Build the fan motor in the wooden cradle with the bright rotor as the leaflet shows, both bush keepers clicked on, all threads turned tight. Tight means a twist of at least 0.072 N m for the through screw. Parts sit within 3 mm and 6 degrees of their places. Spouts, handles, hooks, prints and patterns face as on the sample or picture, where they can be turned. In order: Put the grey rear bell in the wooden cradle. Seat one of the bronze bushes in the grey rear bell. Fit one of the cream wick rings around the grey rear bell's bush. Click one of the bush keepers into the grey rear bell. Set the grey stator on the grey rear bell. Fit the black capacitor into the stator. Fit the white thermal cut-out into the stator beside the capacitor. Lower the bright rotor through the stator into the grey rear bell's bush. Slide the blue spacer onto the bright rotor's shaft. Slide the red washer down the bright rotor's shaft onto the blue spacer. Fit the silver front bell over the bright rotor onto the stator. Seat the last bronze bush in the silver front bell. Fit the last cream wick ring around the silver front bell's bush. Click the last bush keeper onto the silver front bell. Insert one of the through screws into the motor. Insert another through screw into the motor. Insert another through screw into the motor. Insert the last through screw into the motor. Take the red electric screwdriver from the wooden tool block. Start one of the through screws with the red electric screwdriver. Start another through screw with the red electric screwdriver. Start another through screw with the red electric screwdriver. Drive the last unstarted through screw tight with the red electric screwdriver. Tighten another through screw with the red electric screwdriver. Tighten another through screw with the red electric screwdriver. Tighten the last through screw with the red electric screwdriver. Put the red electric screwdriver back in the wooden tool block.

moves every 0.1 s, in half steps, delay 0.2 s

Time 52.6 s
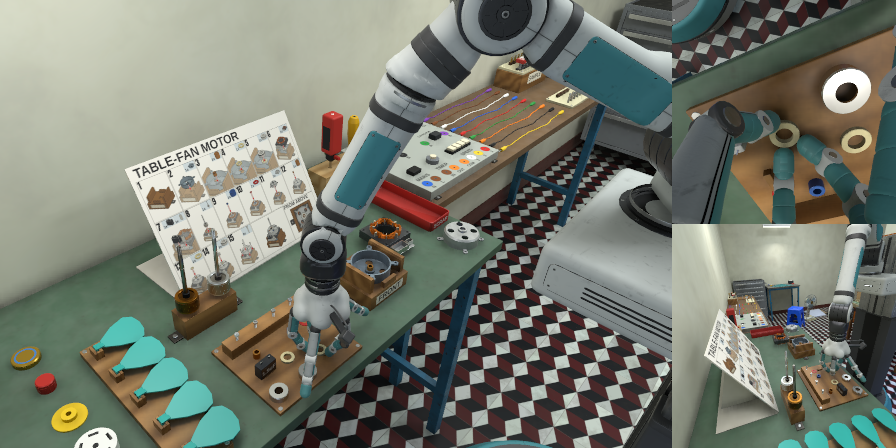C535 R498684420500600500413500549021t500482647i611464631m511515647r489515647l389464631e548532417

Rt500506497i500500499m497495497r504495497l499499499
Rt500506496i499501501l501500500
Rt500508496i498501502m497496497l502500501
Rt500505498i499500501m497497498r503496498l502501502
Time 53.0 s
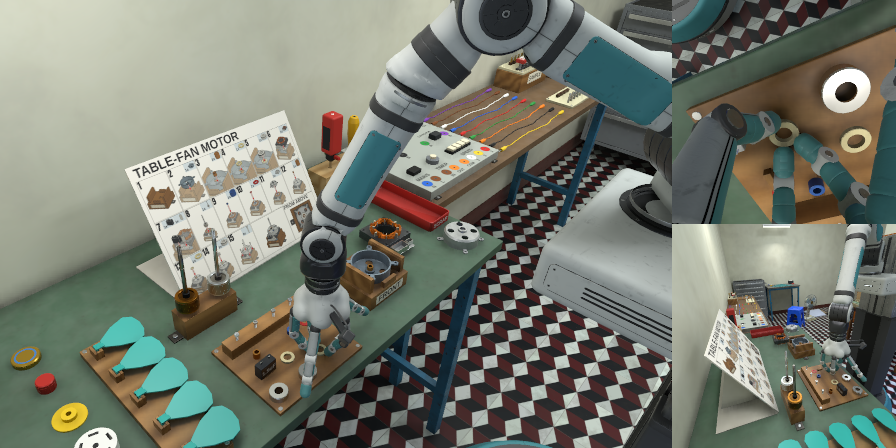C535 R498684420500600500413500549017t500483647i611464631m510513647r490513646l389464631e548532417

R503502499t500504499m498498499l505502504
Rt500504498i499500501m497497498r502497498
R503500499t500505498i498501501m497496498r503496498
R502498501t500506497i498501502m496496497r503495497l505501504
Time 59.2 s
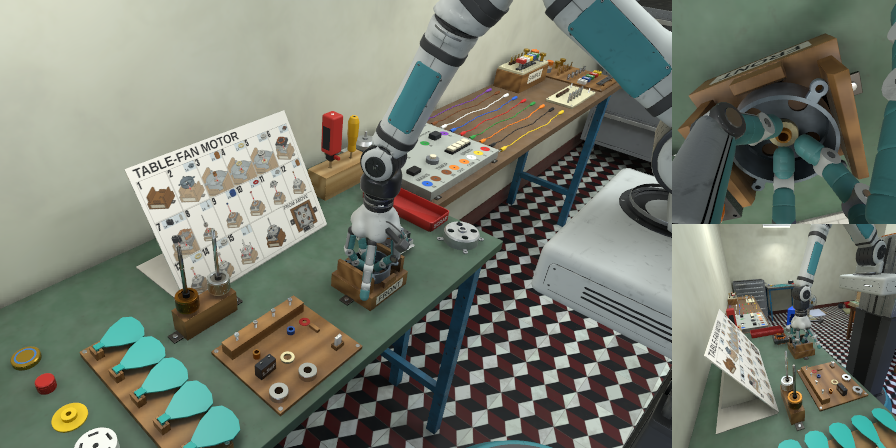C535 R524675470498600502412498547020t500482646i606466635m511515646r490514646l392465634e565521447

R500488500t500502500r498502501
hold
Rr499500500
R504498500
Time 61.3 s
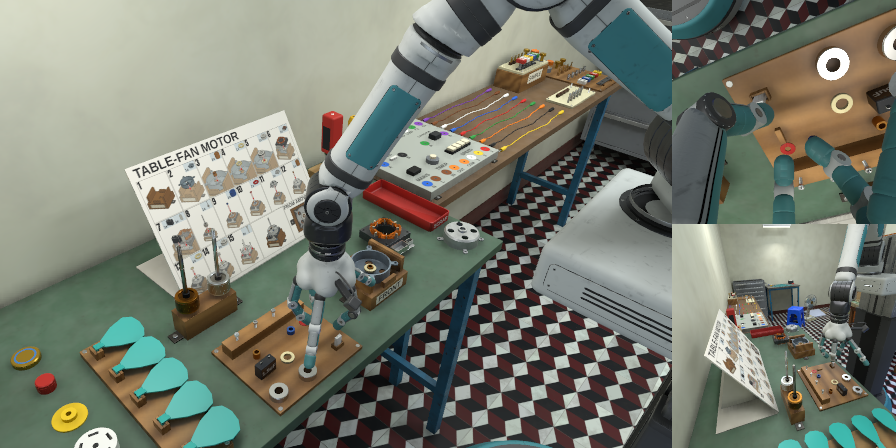C535 R499668419500600501413499549037t500473647i613463629m516521647r484522647l387463629e556519417

R482514459498500499500
R494506483
hold
R504498500
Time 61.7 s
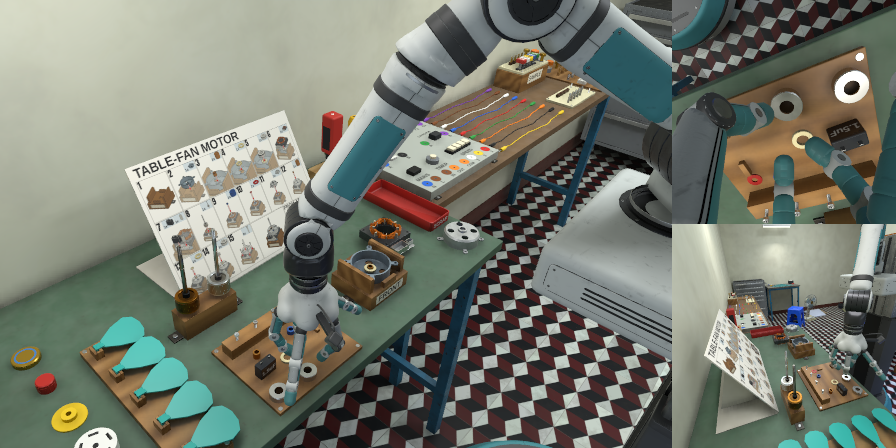C535 R493673407501600500413500549037t500473647i613463629m516521647r484522647l387463629e552526409

hold
hold
R503516495
R505534491
R505540491
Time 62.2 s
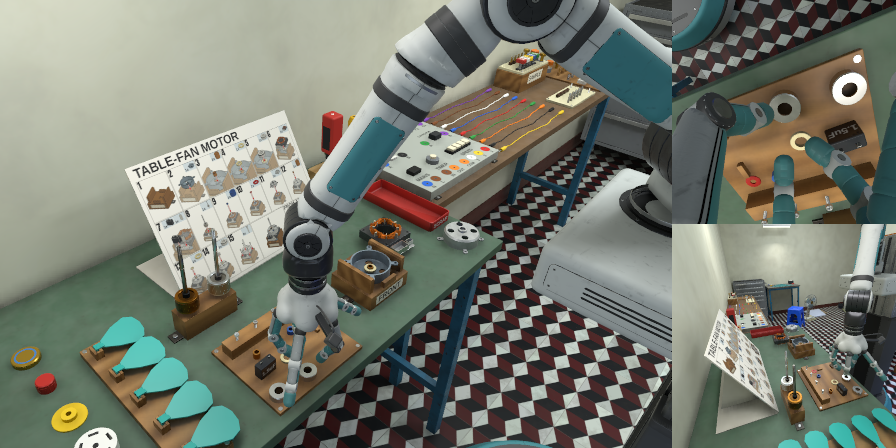C535 R493673407500600500413500549037t500473647i613463629m516521647r484522647l387463629e551526409

R505536496
R503528499
R503520502
R502508501
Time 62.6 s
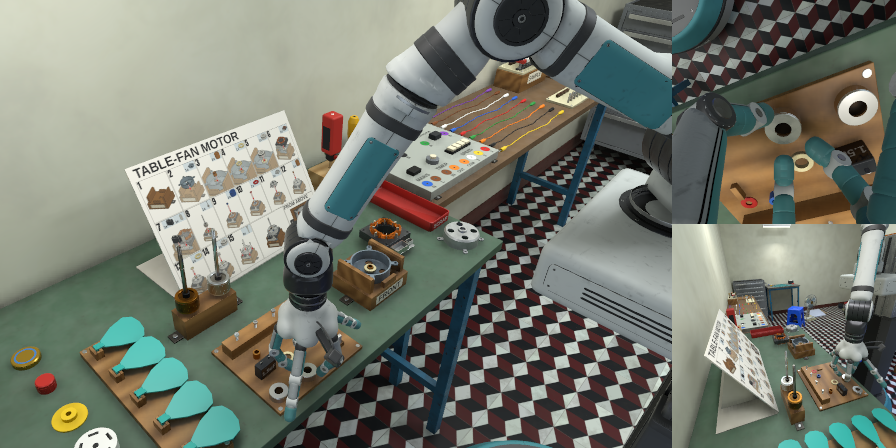C535 R493681406500600500413500549037t500473647i613463629m516521647r484522647l387463629e548532408

R503502499
hold
hold
Rt500503500m499499500r501498500
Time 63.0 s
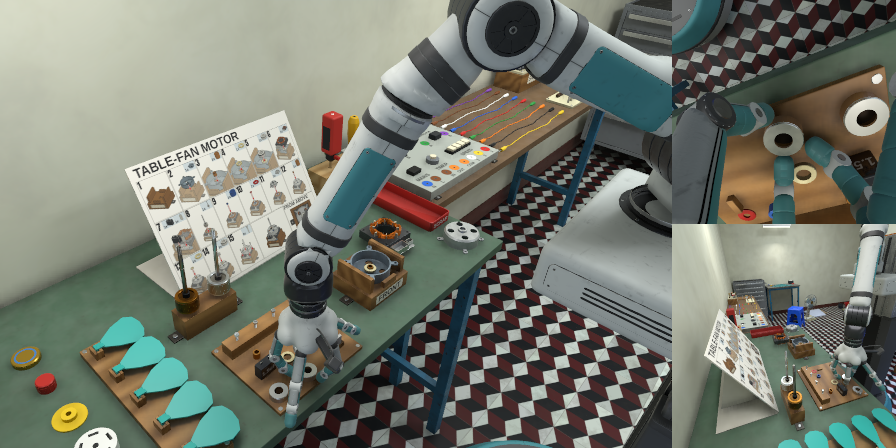C535 R493684406500600500413500549037t500473647i613463629m516521647r484522647l387463629e547534408

Rt500506500m497496500r503496500
Rr503496500
Rt500506500m497496500r503496500
Rt500502499m500499499r501499499
Rt500507496i498501501m497496497r504495497l501500501
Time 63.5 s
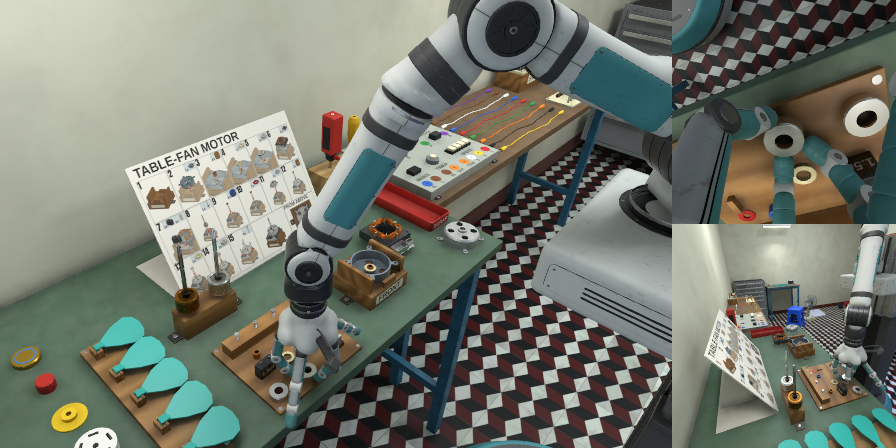C535 R493684406500600500413500549030t500478647i613463629m514519647r486519647l387463629e547534408

Rt500512493i495502505m494491495r507491494l504501504
Rt500516491i494502505m491489493r509488493l506502505
Ri494502505l507502506
Ri494502505l506502505
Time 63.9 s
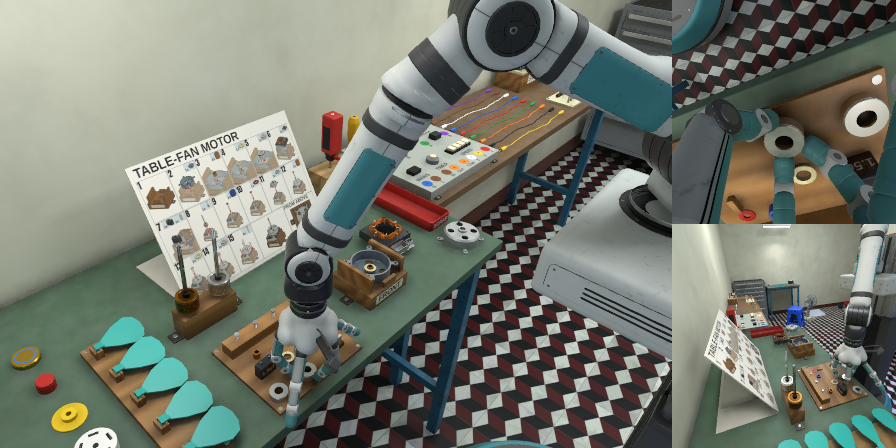C535 R493684406500600500413500549028t500480646i610464631m513518646r487519646l389464631e547534408

Rt500514493i494502505l506502505
Ri494502504l506502505
Ri494502504l506502504
R503494502i494502504l503501502
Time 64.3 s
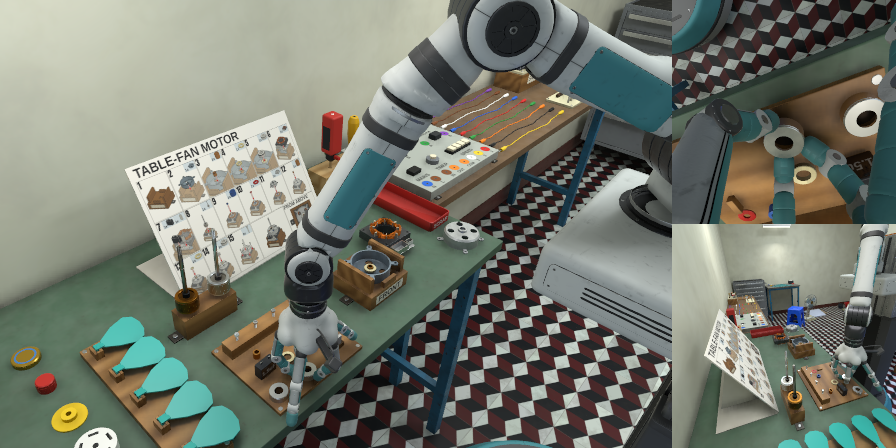C535 R493684406500600500413500549027t500480646i603466637m513518646r487518646l396466637e547534408

R509478512i493502504
R516460528l503501502
R528450554
R538448576500502500500i497501502
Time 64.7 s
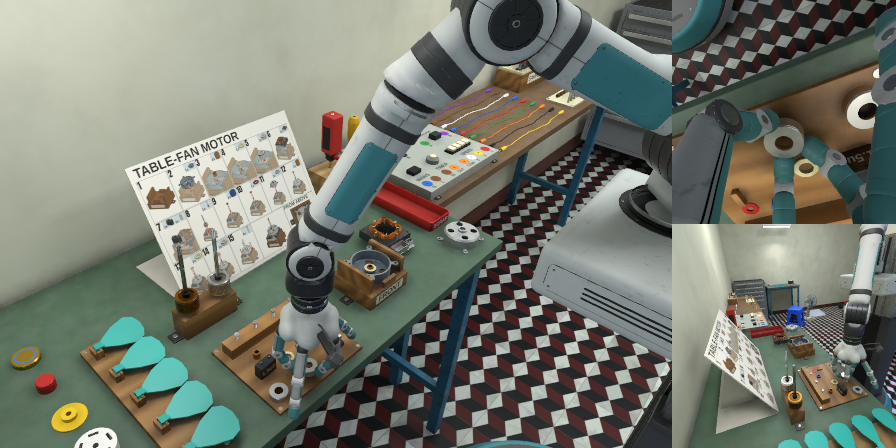C535 R494681407500600500413500549027t500480646i596469642m513518646r487518646l401467640e548533409

R544450587i497501502l502501501
R545452588500502500500
R546456590i499500500m493490494
R547462593l502501501
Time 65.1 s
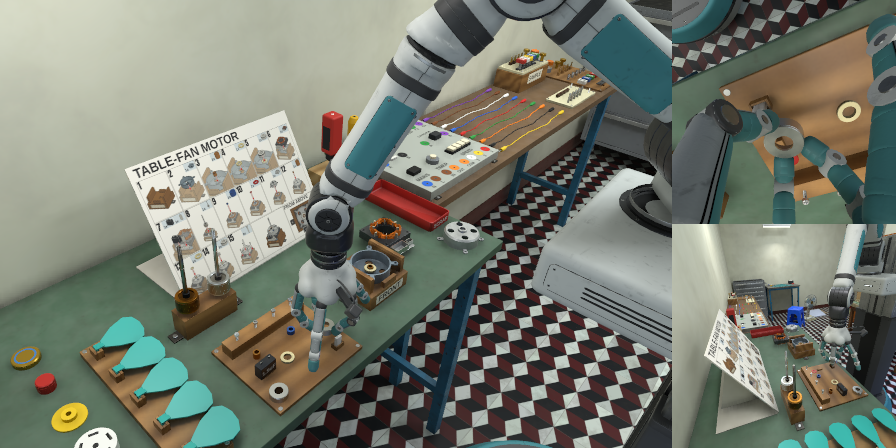C535 R502670424500600500413500549027t500480646i592470644m513518646r487518646l404469642e554522417

R547470596500502500500
R549480597i499501500l503501501
R551490598503502499500
R548496599503502499500i498501501r509488493l503501501
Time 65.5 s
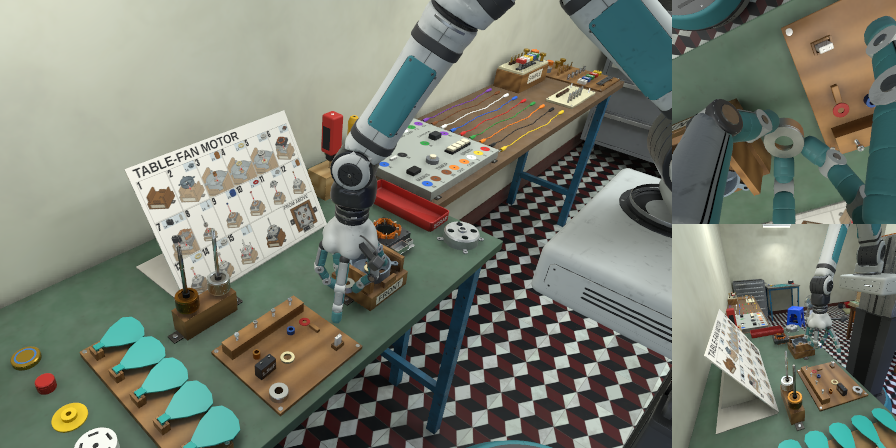C535 R512663444499600499414500550027t500480646i591470644m513518646r487518646l406469643e563514428

R548506594l503501501
R545514585
R530528555
R513536524
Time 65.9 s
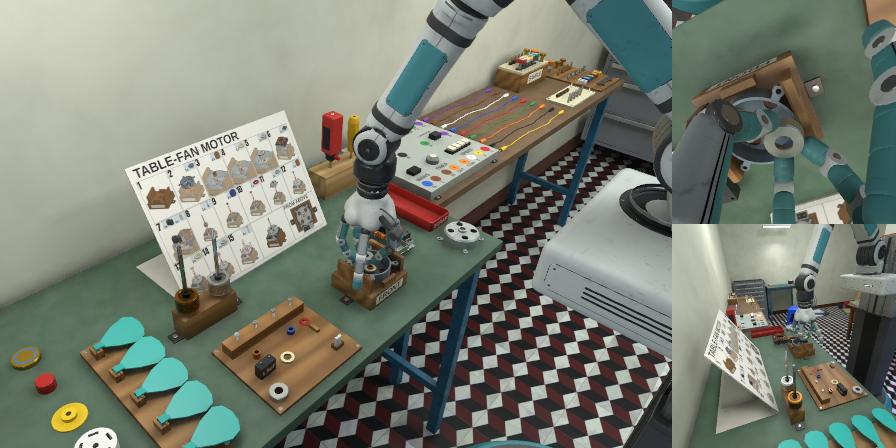C535 R522664465500600500414500551027t500480646i589471645m513518646r487518646l410471644e568513440

R504526505
hold
R503498499
hold
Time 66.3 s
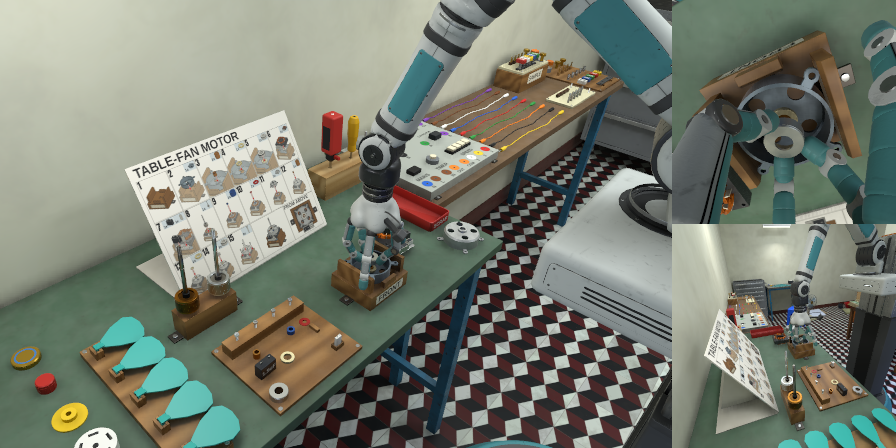C535 R524670470500600500414500551027t500480646i589471645m513518646r487518646l411471645e567518446

hold
R503506499
R504514498
R504516498
R503510499
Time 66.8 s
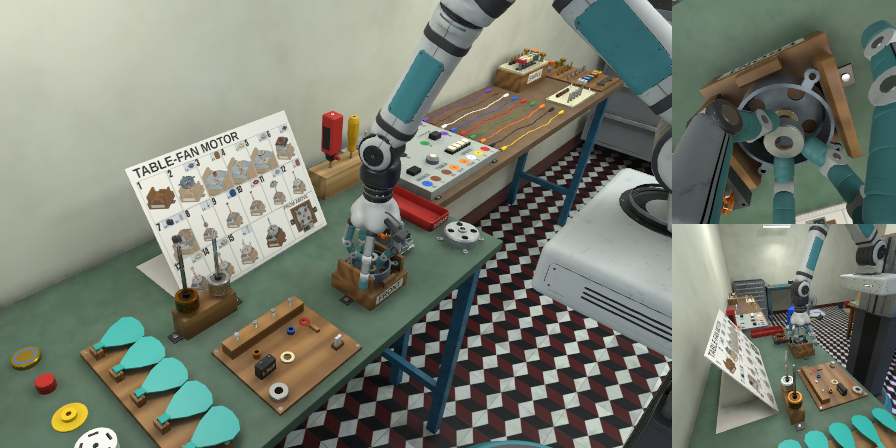C535 R524670470500600500414500551027t500480646i589471645m513518646r487518646l411471645e567518446

R503508499
R503506499
R503504499
hold
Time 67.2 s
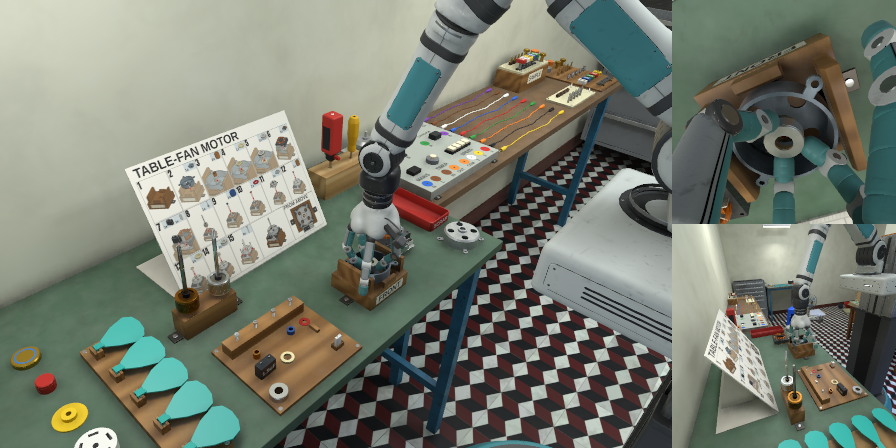C535 R524673470500600500414500551027t500480646i589471645m513518646r487518646l411471645e565520446

hold
Rt500511495m494493496r507491495
Rt500504499m498497499r502497499
Rt500499500m500501500r500501500
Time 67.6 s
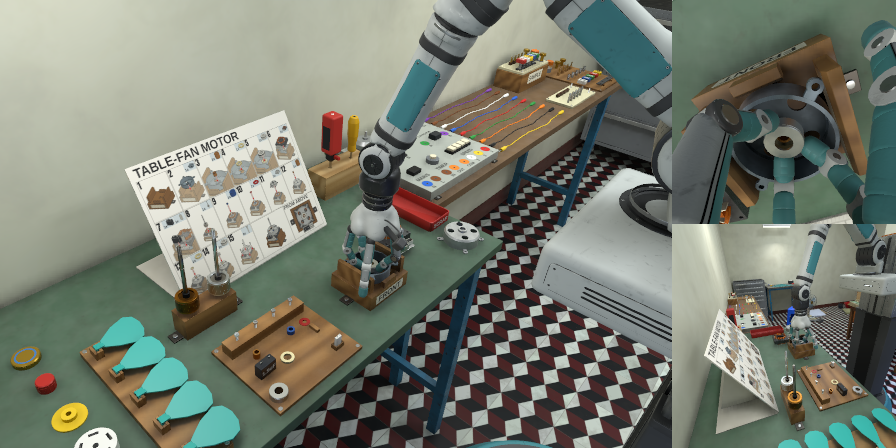C535 R524674469500600500414500551027t500480646i589471645m513518646r487518646l411471645e565520447

Rr500501500
Rt500500499m501501500r500501500
Rt500500499m501501500r499501500
Rt500499500m501502500
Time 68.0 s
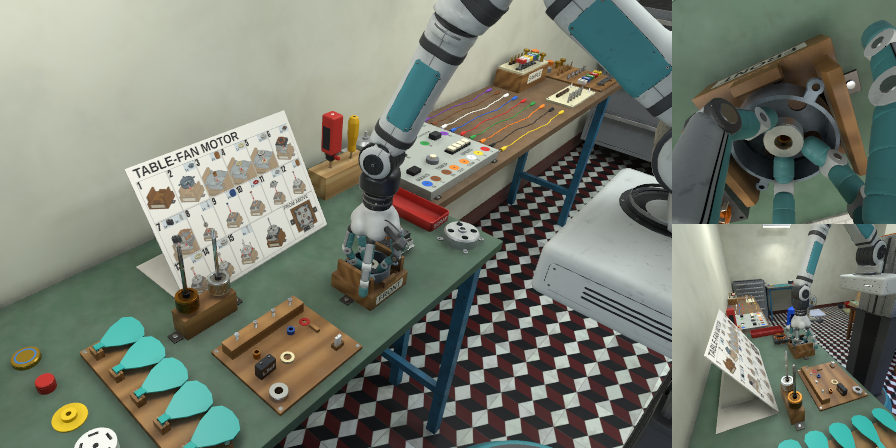C535 R524674469500600500414500551030t500478647i589471645m513519646r486519647l411471645e565520447

Rt500499500r499502500
Rm502502500
R502496501t500500499
R501492503r499502500
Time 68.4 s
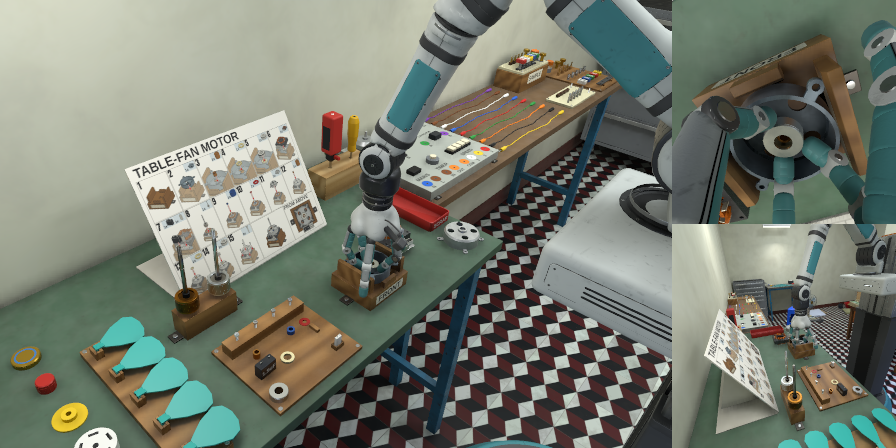C535 R524674469500600500414500551032t500476647i589471645m514519645r486520646l411471645e565520447

R501492503m501502501
R501492503t500499501i506498497r500500499l494498497
Rt500498501i513496492m500500501r500499500l488496493
Ri518494488l487496492
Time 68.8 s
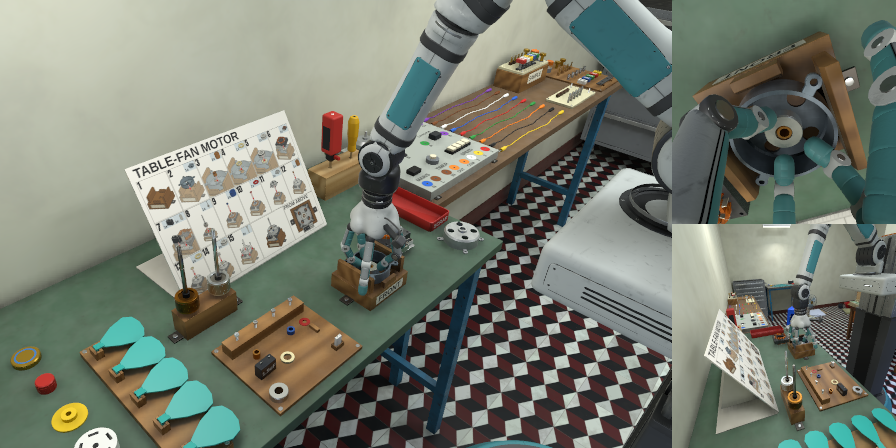C535 R524673470500600500414500551034t500477646i589471645m515521646r485521646l411471645e565520446

Ri515495490l487496492
Ri512496491l490497493
Rt500502500i508497493m499499500r501499500l489496492
Rt500506500m497496500r503496500
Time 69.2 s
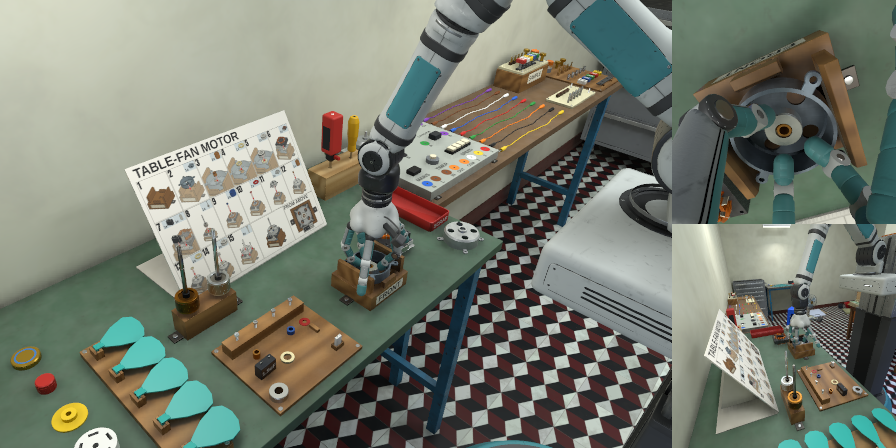C535 R524673470500600500414500551035t500475647i606466634m515521647r485521646l396466636e565520446

R503496499t500509500m495493500r505494500
Rt500506500m493491500r506492500
Rt500506500m497495500r503496500
Rt500504500m496495500r503496500
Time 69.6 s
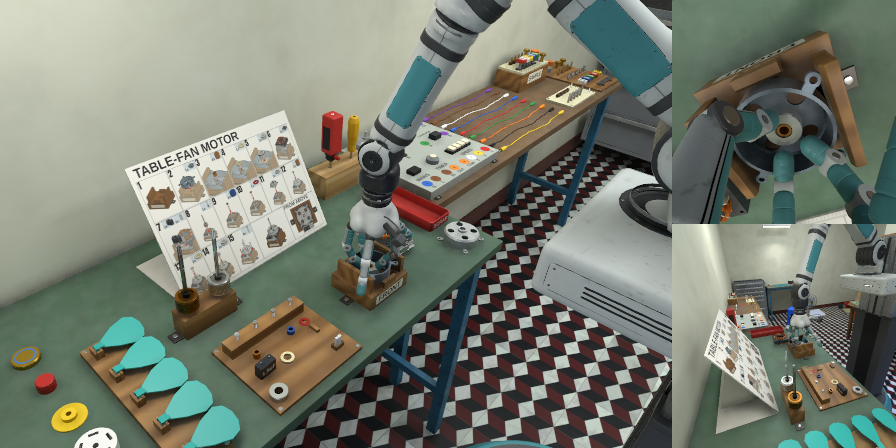C535 R524672470500600500414500551024t500481647i612463629m512517647r488517647l388463630e565520446

Rt500504499m498498499r501498499
Rt500508496i499500501m495494496r504494497l503501503
Rt500501500i501500500m499499500r501498500l499500500
hold
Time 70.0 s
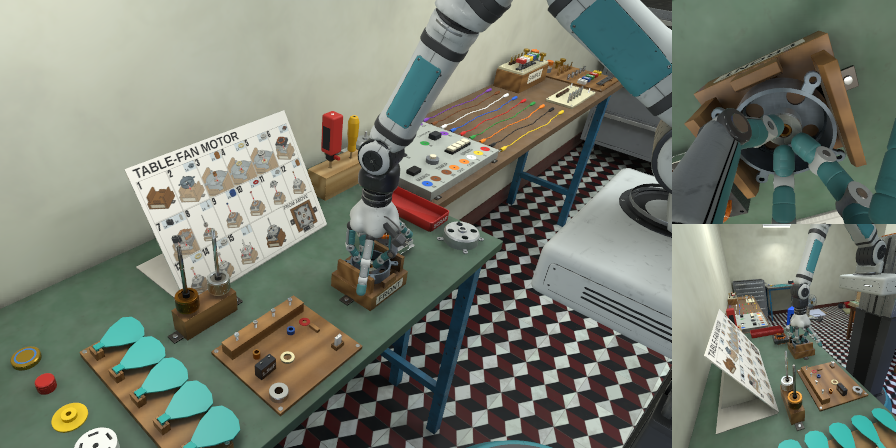C535 R524672470500600500414500551013t500486647i612463629m508511647r491512646l388463629e565519446

R502500501r500501501
R502502501i499500501
R503504499
R503506499
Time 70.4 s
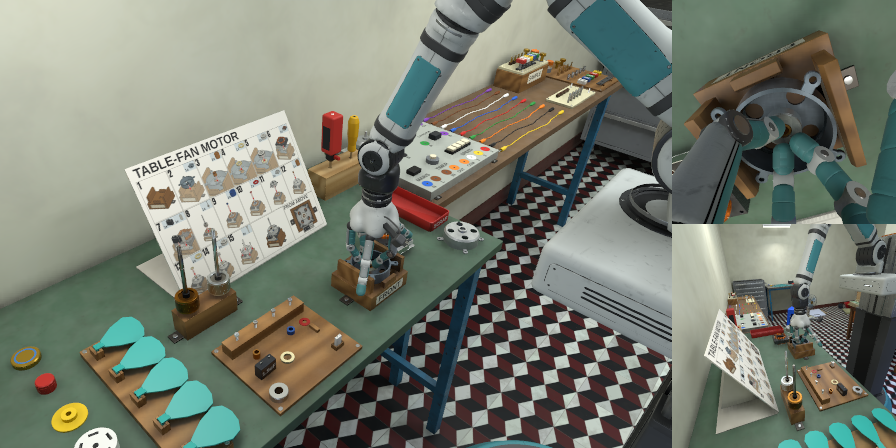C535 R524673470500600500414500551010t500487647i614463628m508511647r492511647l388464630e565520446

R504512500
R504518500m501500500
R504524500
R503526499
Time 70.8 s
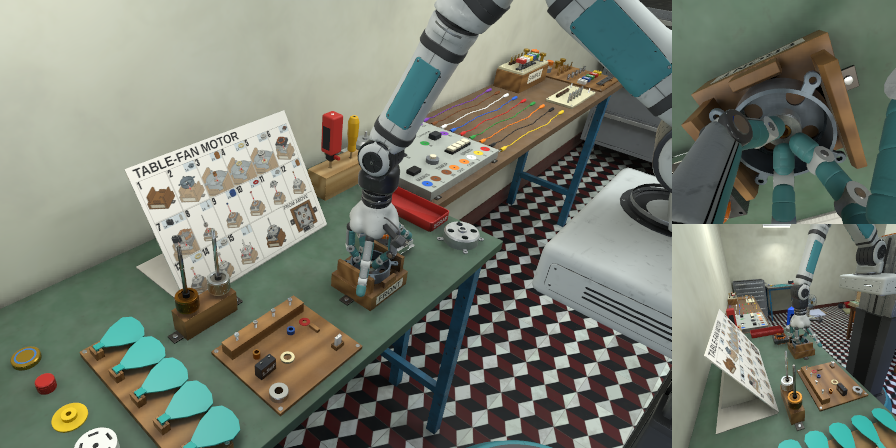C535 R524673470500600500414499551010t500487647i613463629m507510647r492511646l388464630e565520447

R503530499m501500500
R503532499t500499501r500500501
hold
R503522499t500499500m501500500
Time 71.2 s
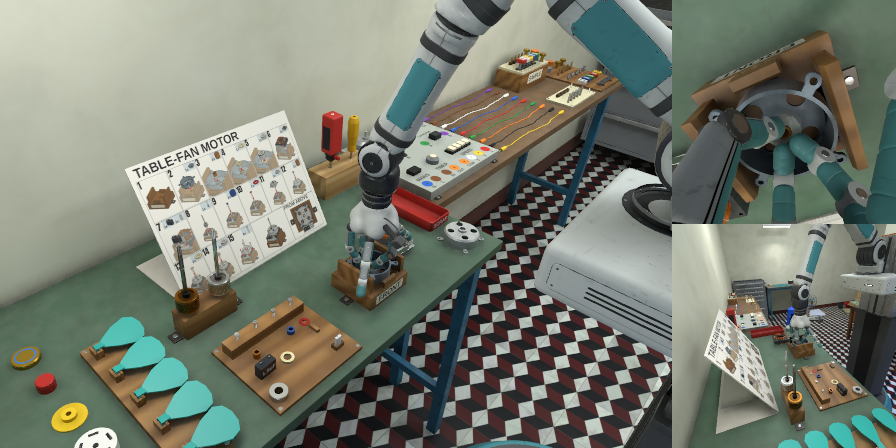C535 R524673470500600500414500551010t500487646i613463629m508511646r492511646l388464630e565521447

R503514499t500504498i499501501m498497498r502497498l501500500
R504502500t500507496i496502504m496495497r504495497l504501503
R504492500t500511494i493502506m494493495r506493495l506502506
R504488498t500509495m495493495r505493495l506502505
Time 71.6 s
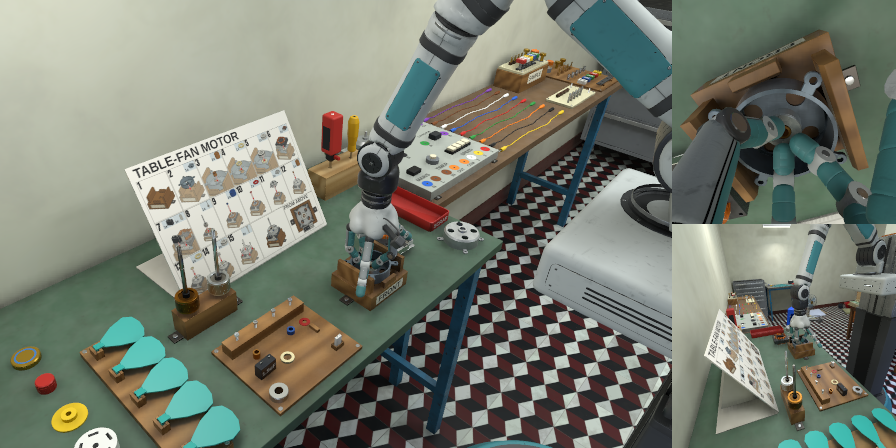C535 R524674470500600500414500551008t500488645i612464630m507510645r493510645l389464631e565521447

R504490498t500505498i494502505m496496497r505496497l505502504
Rt500492505i506498495m502504503r499504503l494498495
Rl491497492
hold
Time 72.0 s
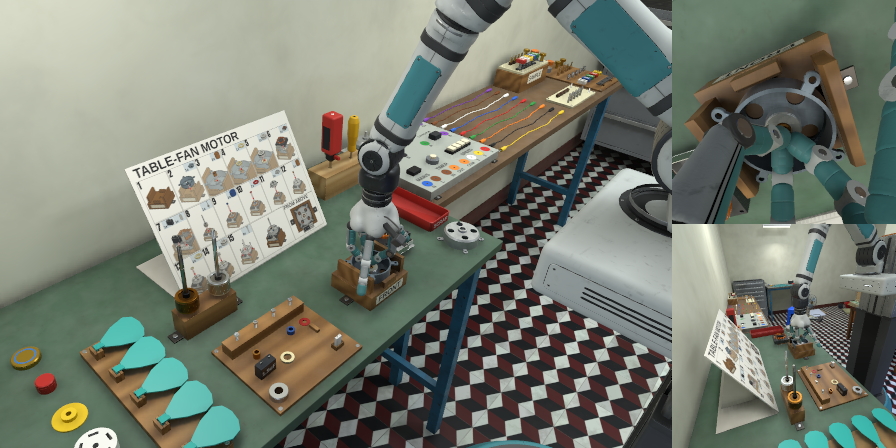C535 R524672470500600500414500551000t500495642i606466636m506506644r494506644l397466638e565519446

R503492502t500495501m501504501r498504501l496499496
R506476506t500493500m503506500r496506500l496499496
R509464517500494500500t500491500m505508500r494508500
R516468535500480500500t500489500m507509500r493509500l496499496
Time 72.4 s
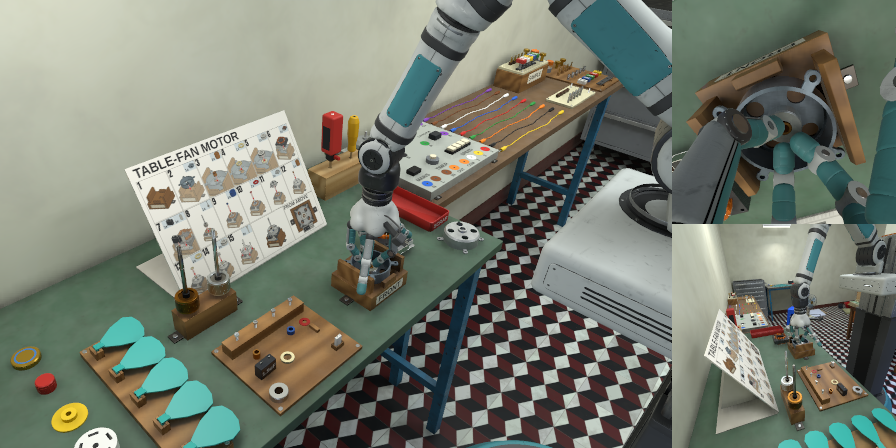C535 R524671470500600500414500551011t500486646i611464631m508511646r492511647l390464632e566519446

R524480557500464500500t500489500m507510500r493510500
R530486574500454500500t500488500m507510500r493510500
R533490581500448500500t500488500m507510500r493510500
R536492584500444500500t500488500m507510500r493510500
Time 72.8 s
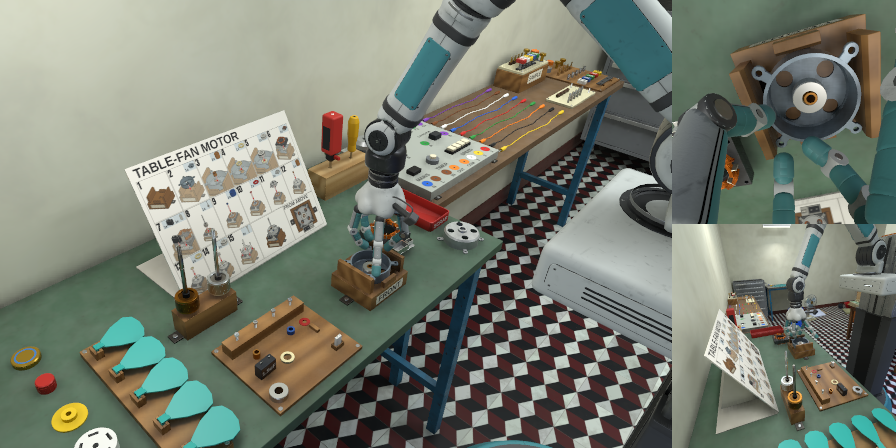C535 R528666479500600500406500534036t500473646i611464631m515521646r485521646l390464632e571516448

R538492585500444500500t500489500m508510500r493510500
R537492583500448500500t500489500m508511500r493510500
R532492575500454500500t500489500m508511500r492510500
R524494557503464499500t500492500r494508500
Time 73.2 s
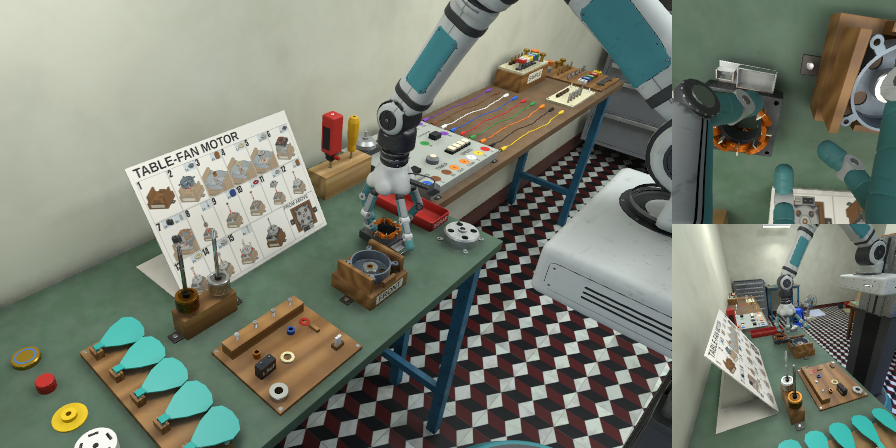C535 R535664498500600500400500494064t500459646i611464631m523532646r477532646l390464632e576517457

R517496538503476499500t500495500
R509496517500488500500
R504498505
hold
